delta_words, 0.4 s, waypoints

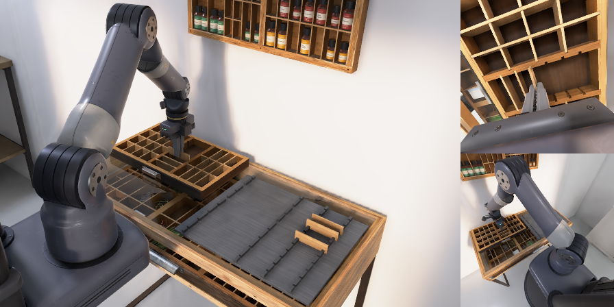R -148 735 1240, 0 100 0, 60 0 80, 3. Base. Camera 780, 1 51 86, 100 -3 0

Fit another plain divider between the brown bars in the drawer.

R left 1 down 20 tipaway 0 close 3 B500500500
